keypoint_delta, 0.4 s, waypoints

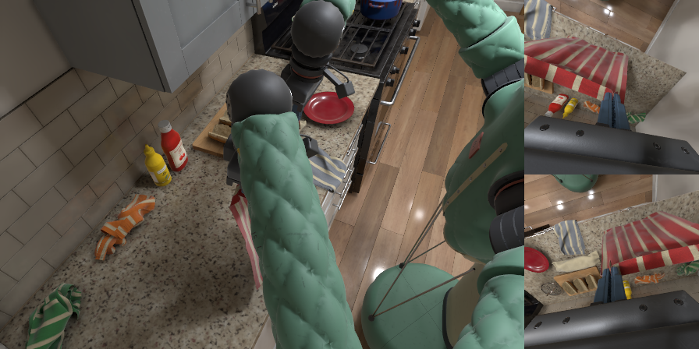R 31 489 566, -18 98 9, -47 -1 -88, 2. L -65 488 383, -18 98 10, -32 3 -95, 2. Base. Camera 1366, -6 76 64, 100 8 0

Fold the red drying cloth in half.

R501500500497499496502499504 L500500500502499503499500494 B500499500
